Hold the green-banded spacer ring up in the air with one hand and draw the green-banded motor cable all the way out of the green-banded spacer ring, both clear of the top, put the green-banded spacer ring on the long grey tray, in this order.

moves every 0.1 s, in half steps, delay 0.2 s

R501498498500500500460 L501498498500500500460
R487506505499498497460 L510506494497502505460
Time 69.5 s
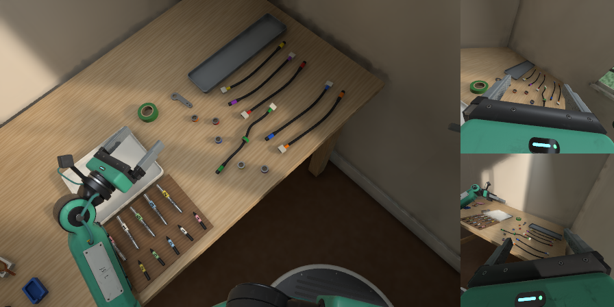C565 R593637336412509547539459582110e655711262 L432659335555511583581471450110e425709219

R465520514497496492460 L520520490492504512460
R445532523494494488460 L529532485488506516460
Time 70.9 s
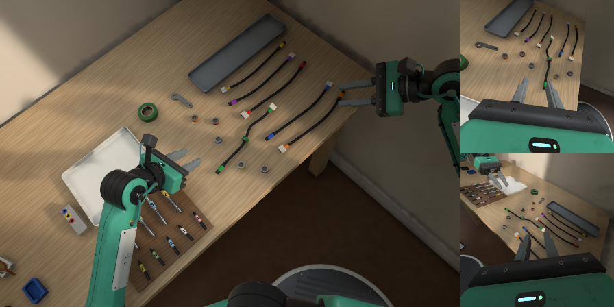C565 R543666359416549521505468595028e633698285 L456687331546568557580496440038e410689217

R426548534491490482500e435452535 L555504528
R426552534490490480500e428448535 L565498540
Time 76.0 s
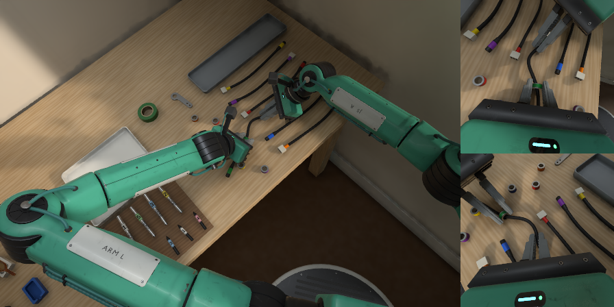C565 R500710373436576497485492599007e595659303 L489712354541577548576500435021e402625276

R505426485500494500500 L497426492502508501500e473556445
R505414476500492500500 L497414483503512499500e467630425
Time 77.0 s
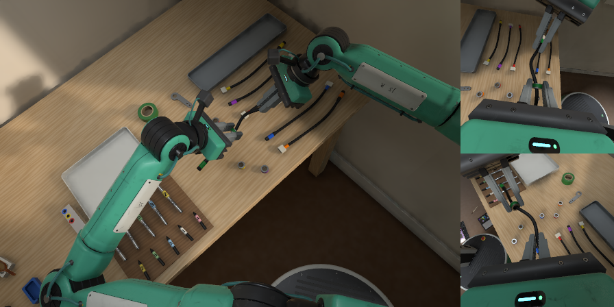C565 R499669355437577488471491595007e608641307 L483670339557570542559500419021e399668251

R556450518499496502500 L495474482
R559468530
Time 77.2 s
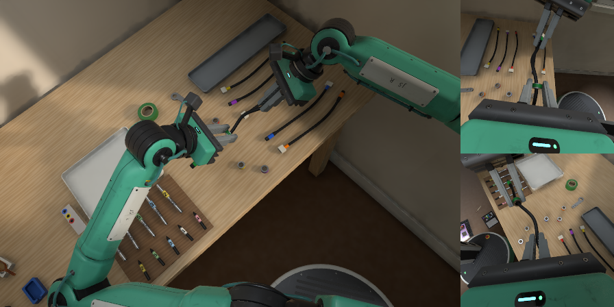C565 R501661352437577486468491594007e610636307 L482663335561567541556500417021e401673248

R559474535
R557476534
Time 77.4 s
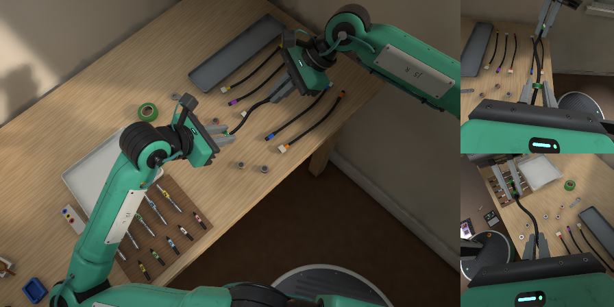C565 R507656355437576485467491594007e614634307 L481662334562567541555500417021e401674248

R555476533
R555474533
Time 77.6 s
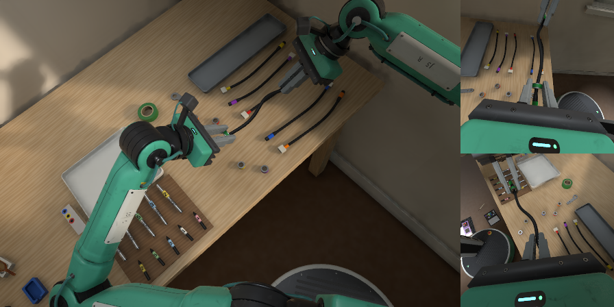C565 R513654359437576485467491594007e616633307 L481662334562567541555500417021e401674247

R557474534
R558476532
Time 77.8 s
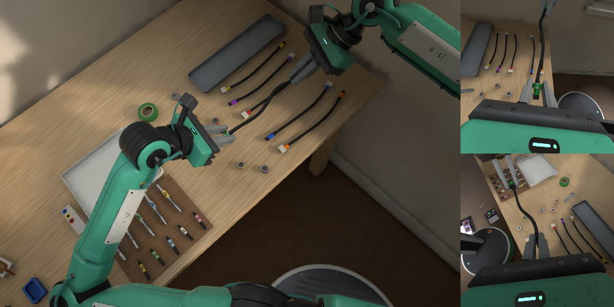C565 R519651363437576485467491594007e618632307 L481662334562567541555500417021e401674247

R554478530
R549478528
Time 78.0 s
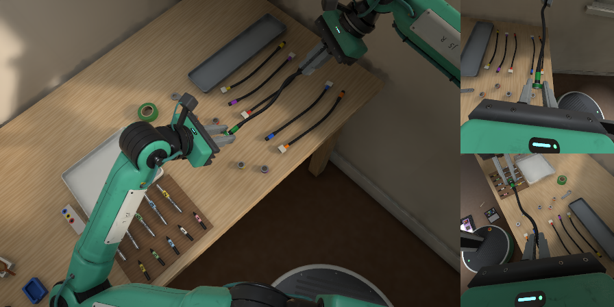C565 R525649367437576485467491594007e619630307 L481662334562567541555500417021e401674247

R529486514
hold
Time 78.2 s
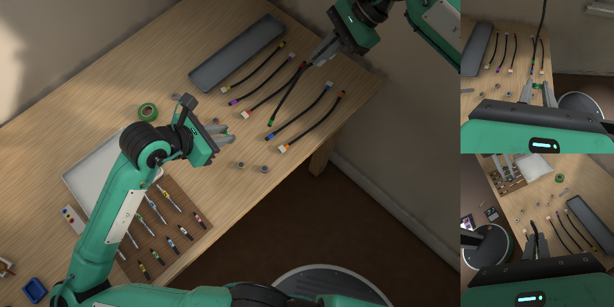C565 R531647370437576485467491594007e621629307 L481662334562567541555500417021e401674247

hold
hold
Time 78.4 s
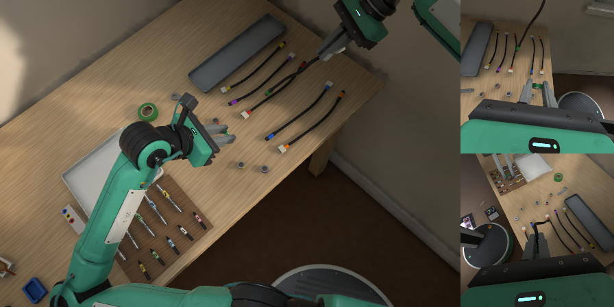C565 R533646372437576485467491594007e621628307 L481662334562567541555500417021e401674247

hold
hold
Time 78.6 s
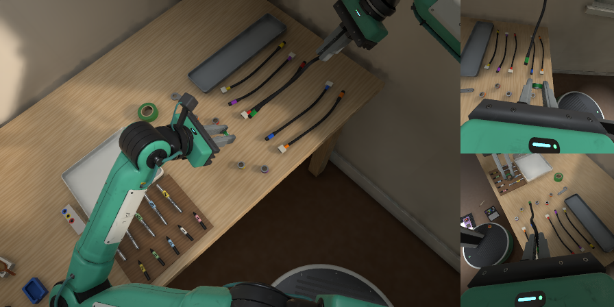C565 R533646372437576485467491594007e621628307 L481662334562567541555500417021e401674247

R502498496
hold
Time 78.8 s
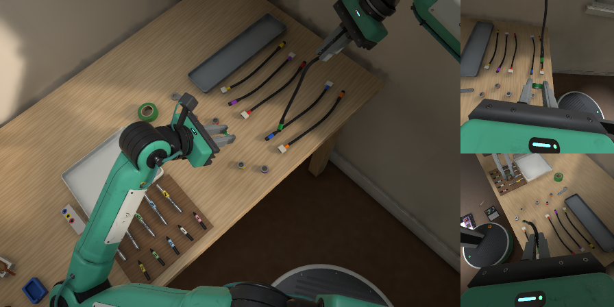C565 R533646372437576485467491594007e621628307 L481662334562567541555500417021e401674247

hold
hold
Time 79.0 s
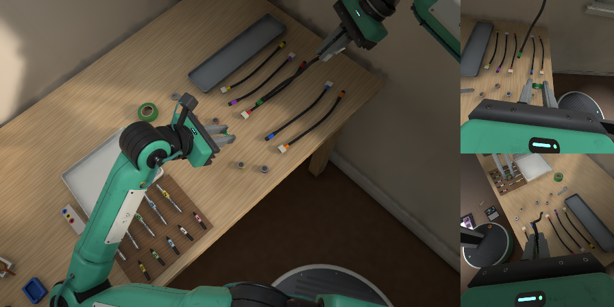C565 R533646372437576485467491594007e621628307 L481662334562567541555500417021e401674247

hold
hold
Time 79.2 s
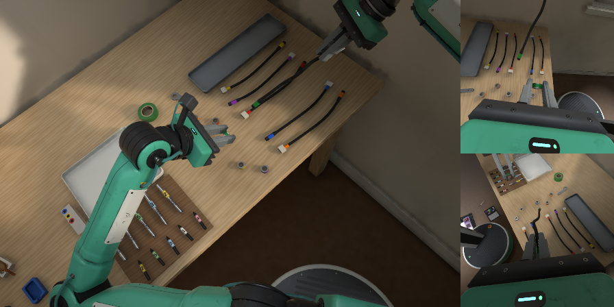C565 R533646372437576485467491594007e621628307 L481662334562567541555500417021e401674247

hold
hold
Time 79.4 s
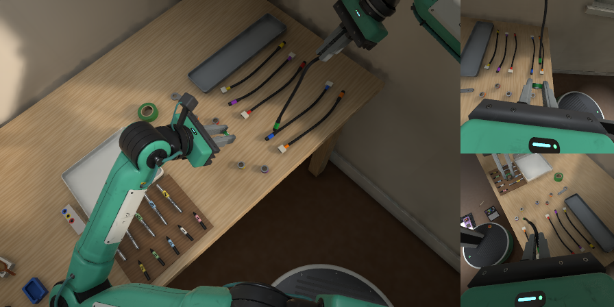C565 R533646372437576485467491594007e621628307 L481662334562567541555500417021e401674247

hold
hold
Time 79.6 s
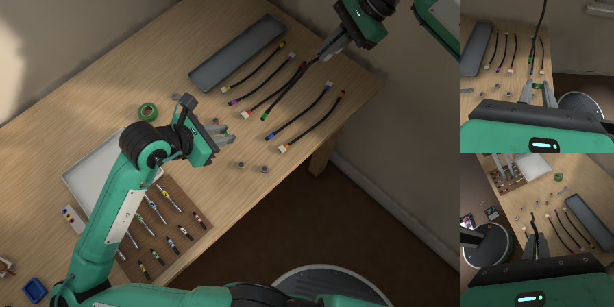C565 R533646372437576485467491594007e621628307 L481662334562567541555500417021e401674247

hold
hold
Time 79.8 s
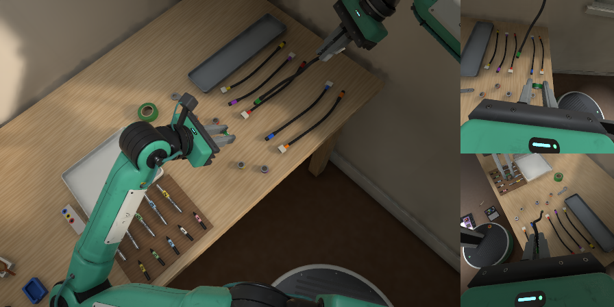C565 R533646372437576485467491594007e621628307 L481662334562567541555500417021e401674247

hold
hold
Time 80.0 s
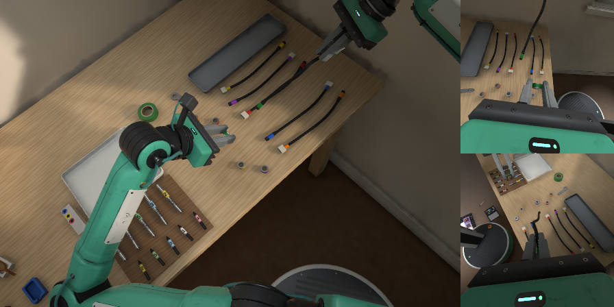C565 R533646372437576485467491594007e621628307 L481662334562567541555500417021e401674247

hold
hold
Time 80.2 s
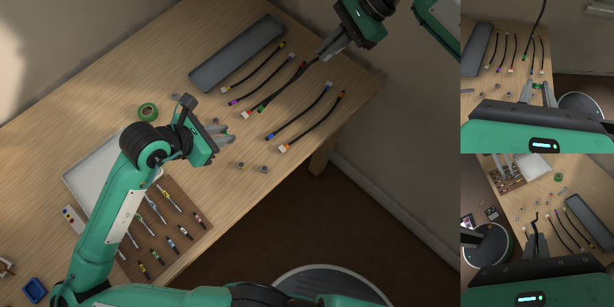C565 R533646372437576485467491594007e621628307 L481662334562567541555500417021e401674247

hold
hold
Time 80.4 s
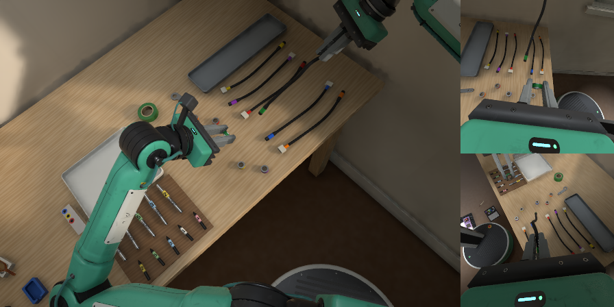C565 R533646372437576485467491594007e621628307 L481662334562567541555500417021e401674247

hold
hold
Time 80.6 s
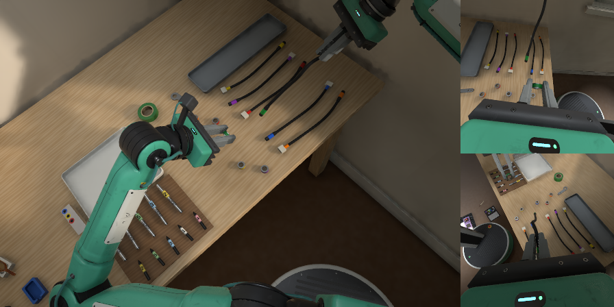C565 R533646372437576485467491594007e621628307 L481662334562567541555500417021e401674247

hold
hold
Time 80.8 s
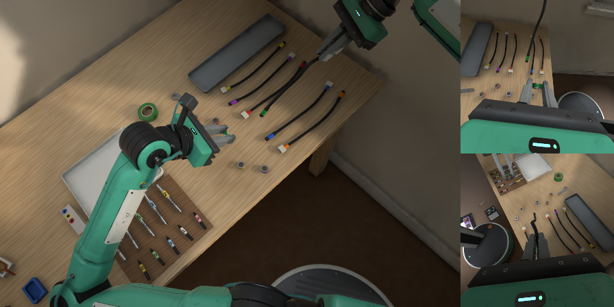C565 R533646372437576485467491594007e621628307 L481662334562567541555500417021e401674247

hold
hold
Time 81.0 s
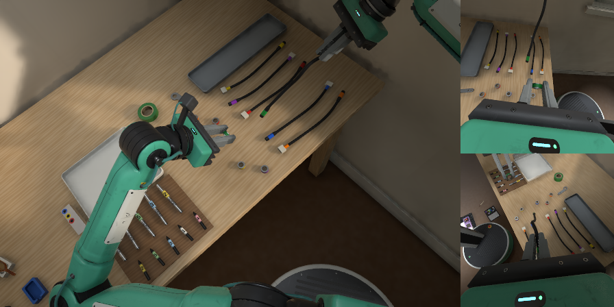C565 R533646372437576485467491594007e621628307 L481662334562567541555500417021e401674247

hold
R500500496 L502498501
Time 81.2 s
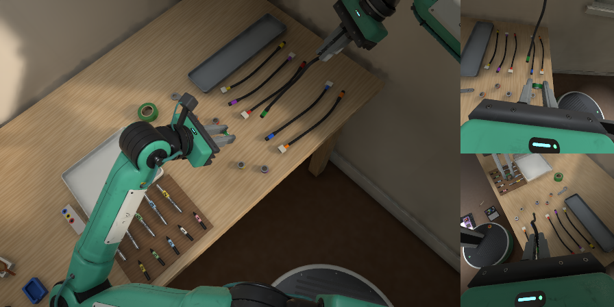C565 R533646372437576485467491594007e621628307 L481662334562567541555500417021e401674247

R485508489502498501500 L497504521500496500500
R467516482504496502500 L492512545499490502500
R450526474504494502500 L489522566496486503500
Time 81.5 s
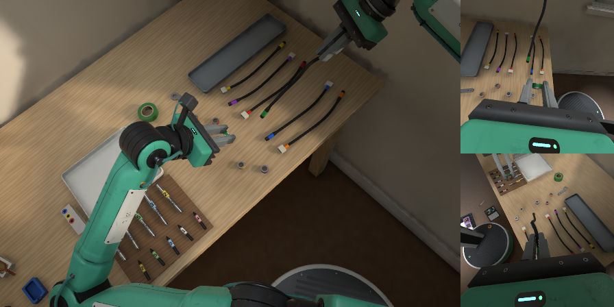C565 R533646372437576485467491594007e621628307 L481662334562567541555500417021e401674247

R441532470505494503500 L486526580496482503500
R436536467505492503500 L485528588498480504500
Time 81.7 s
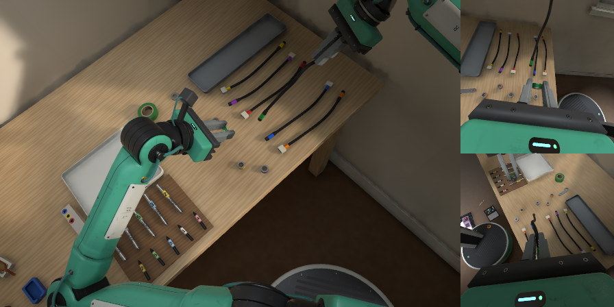C565 R529648370437576485465490593007e620629307 L480663339560567543558500419021e400672249

R430536465507490503500 L484530594498478504500
R430538465507492503500 L483532596496476503500
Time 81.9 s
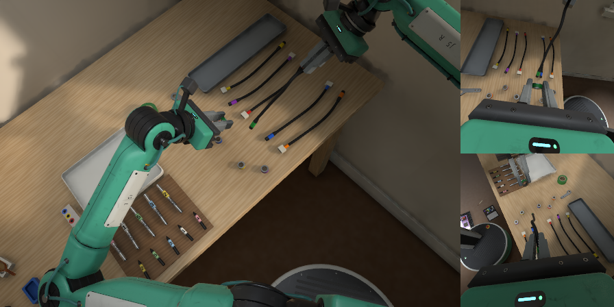C565 R523652367437576485463488592007e618632307 L479667348557569545563499422021e399666253

R430538465505492503500 L483530596498478504500
R432540466505492504500 L484530599498478504500e517330568
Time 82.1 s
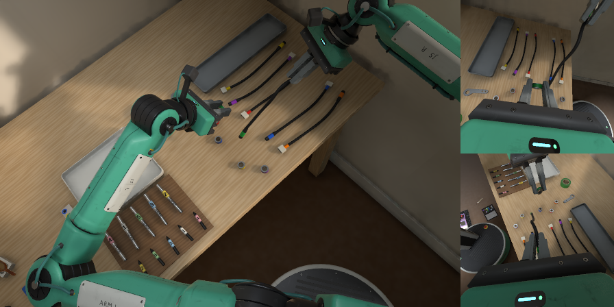C565 R515656363437576484460486590007e614634307 L477670358552570548569499427021e397656258

R435546469505494504500 L482530598496476503500
R453560482 L485532597496478503500
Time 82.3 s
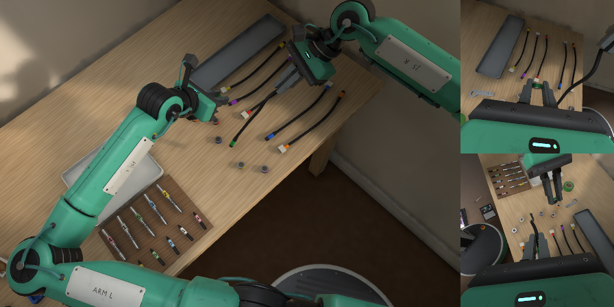C565 R507661360437576484457483589007e610637307 L475674369547572551574499433021e397642263

R474574499 L485532597498478504500
R496580514 L485536597498478504500
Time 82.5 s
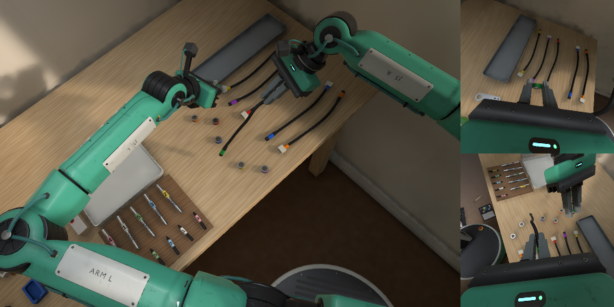C565 R500666357436575483455481587007e606640307 L472678380542573554580498440021e401623272

R517578526 L487538593496478503500
R523578526 L487544587496478503500
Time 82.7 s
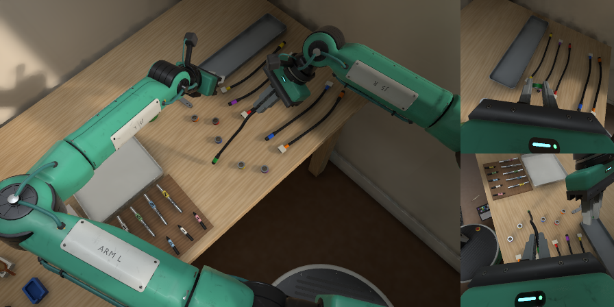C565 R496674357436575483455481587007e603644306 L470682391537574556585499447021e407613282

R520578523 L488552581498478504500e568504585
R518576518 L488562567498480504500
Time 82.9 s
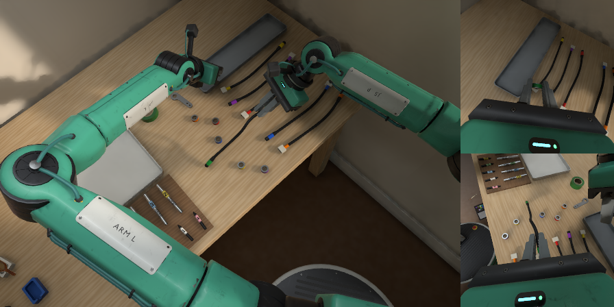C565 R498683360436575483455481587007e602649306 L468687401531576558589499454021e415609291

R515572514 L490568553499484502500
R511560510 L495564529
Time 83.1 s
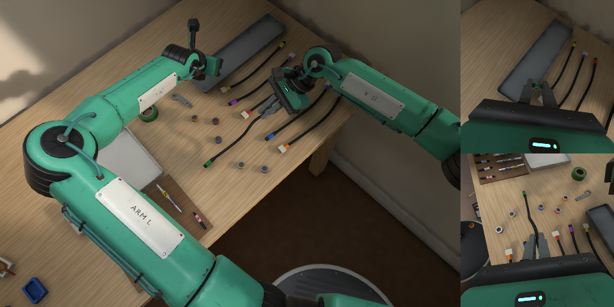C565 R500692363436575483455481587007e601653305 L466692410525577559592499461021e421608300

R509548504 L499554511
R506534501 L502542501
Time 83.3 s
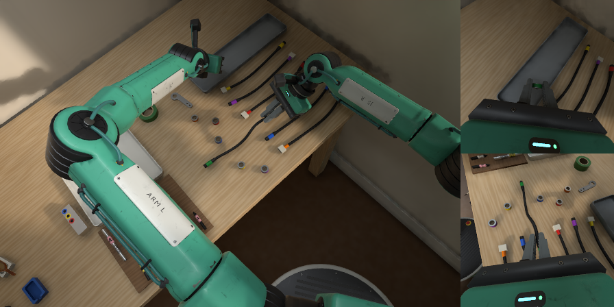C565 R502700365436575483455481587007e600657304 L465700417521577560594500466021e427611307

R504522500 L502528496
L502512496
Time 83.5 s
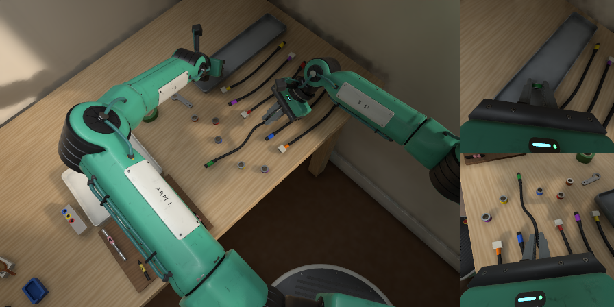C565 R502706366436575483455481587007e598660303 L465706419521577560594500467021e429614310

R504500497
hold
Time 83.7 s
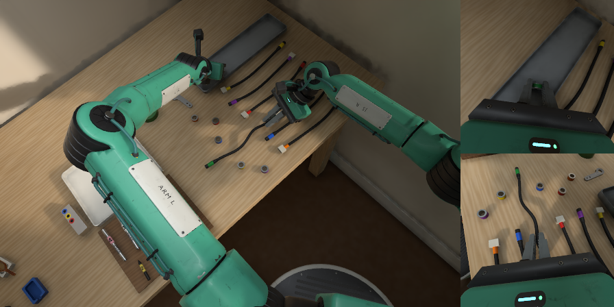C565 R502709366436575483455481587007e597661303 L465710419521577560594500467021e430616311

hold
hold
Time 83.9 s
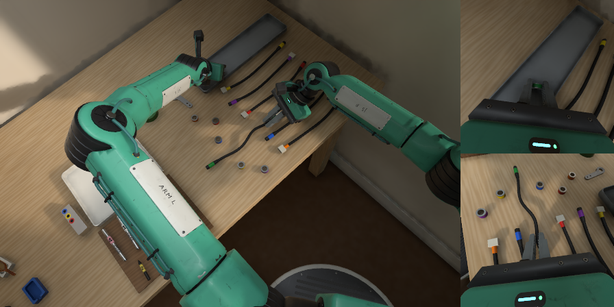C565 R503709366436575484455481587007e597661303 L465710419521577560594500467021e430616311

hold
hold
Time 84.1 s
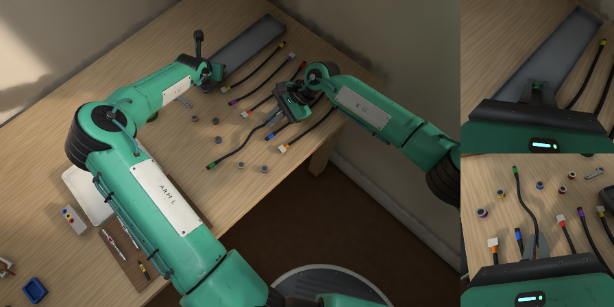C565 R503710366436575484455481587007e597661303 L465710419521577560594500467021e430616311

R502498496501500498518 L502498496499500502517
hold
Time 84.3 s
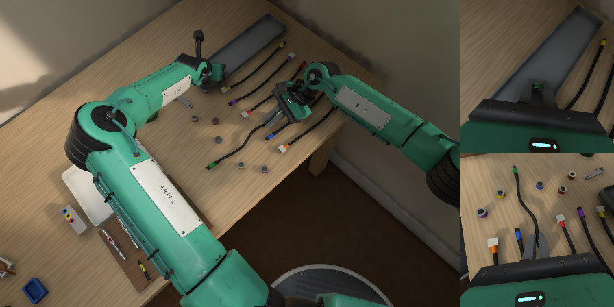C565 R503710366436575484455481587007e597661303 L465710419521577560594500467021e430616311

L502498496500500500500
hold
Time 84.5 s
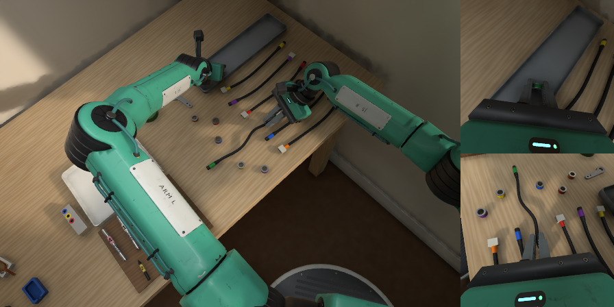C565 R503710366436575484455481587009e597661303 L465710419521577560594500467022e430616311

hold
hold
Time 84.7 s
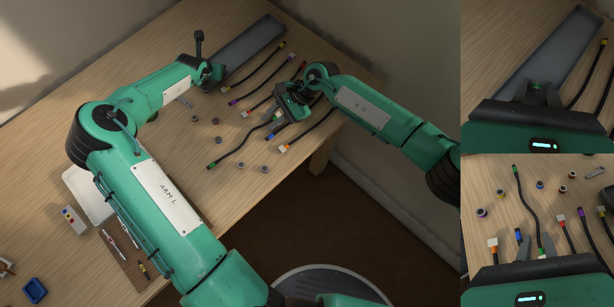C565 R503710366437576484455481587025e597661303 L465711419520577560594500467038e430616311

hold
hold
L504496495
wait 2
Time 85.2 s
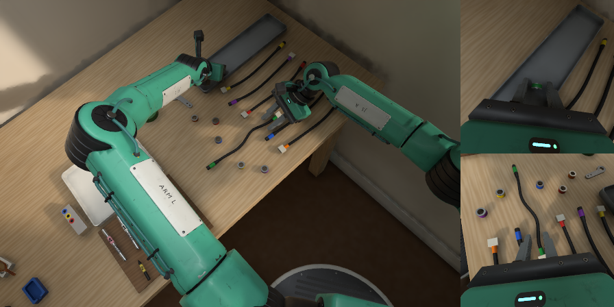C565 R503710366437576484455481587025e597661303 L465711419521577560594500467038e430616311

hold
R507476499499500502500 L499474493
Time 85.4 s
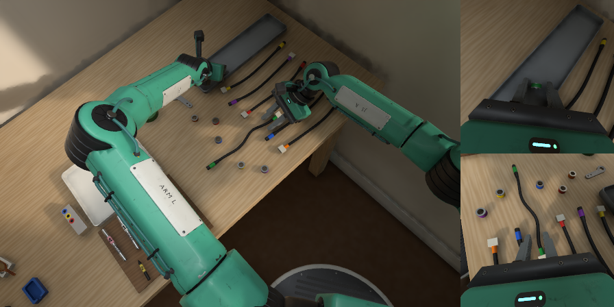C565 R503710366437576484455481587025e597661303 L465711419521577560594500467038e430616311

R513454500 L497450488
R518436500 L495432482
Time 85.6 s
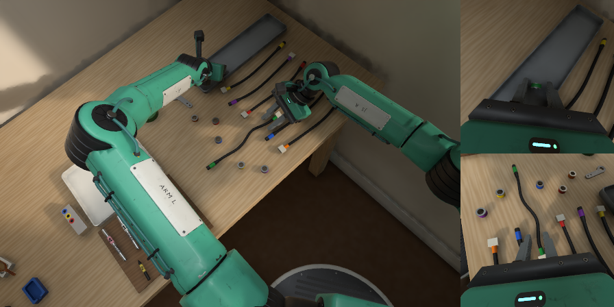C565 R503709366436575484455481587025e597661303 L465710418521577560594500467038e430616311

R521428499 L496428480
R521422501 L494424480
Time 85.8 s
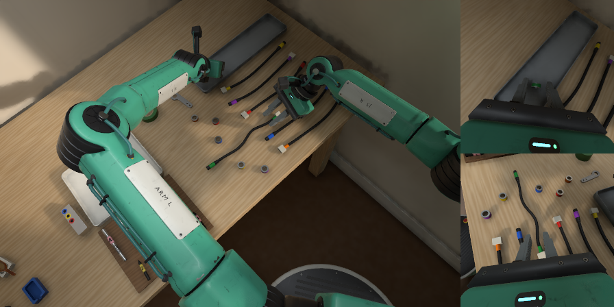C565 R504704367436575483455481588025e599659304 L464704417521577560595500467038e429613309

R520426500 L497424479
R519434502 L496432480
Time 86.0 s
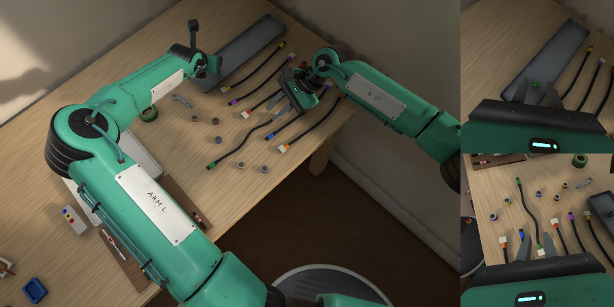C565 R507695367436575484455481588025e602655305 L464696415521577560594500467038e427609306

R517444501 L496444485
R510468498 L498468490
